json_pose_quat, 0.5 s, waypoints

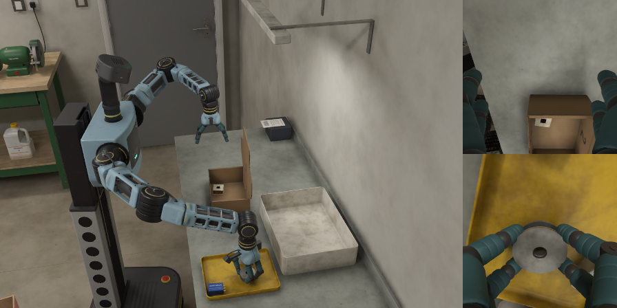R 551 -453 27, 0 0 -100, -55 83 0, 30, tips 19 -23 130, 19 24 130, -19 23 130, -19 -23 130. L 412 229 170, 0 0 -100, 100 9 0, 112, tips 19 66 131, 19 -66 131, -19 -66 131, -19 67 131. Base. Camera 522 -1576 1222, -1 85 -53, 100 0 -2
{"right": {"position": [0.551, -0.453, 0.027], "rotation": [0.001, 0.288, -0.958, 0.000], "gripper": 0.030, "thumb": [0.019, -0.023, 0.130], "index": [0.019, 0.024, 0.130], "middle": [-0.019, 0.023, 0.130], "ring": [-0.019, -0.023, 0.130]}, "left": {"position": [0.412, 0.229, 0.170], "rotation": [0.000, -0.674, -0.739, 0.000], "gripper": 0.112, "thumb": [0.019, 0.066, 0.131], "index": [0.019, -0.066, 0.131], "middle": [-0.019, -0.066, 0.131], "ring": [-0.019, 0.067, 0.131]}, "base": [0.000, 0.000, 0.000]}

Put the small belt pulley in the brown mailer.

{"right": {"position": [0.528, -0.393, 0.138], "rotation": [-0.001, 0.221, -0.975, 0.001], "gripper": 0.015, "thumb": [0.019, -0.011, 0.126], "index": [0.019, 0.004, 0.123], "middle": [-0.019, 0.004, 0.124], "ring": [-0.019, -0.003, 0.123]}, "left": {"rotation": [-0.001, -0.674, -0.739, 0.001], "ring": [-0.019, 0.066, 0.131]}}
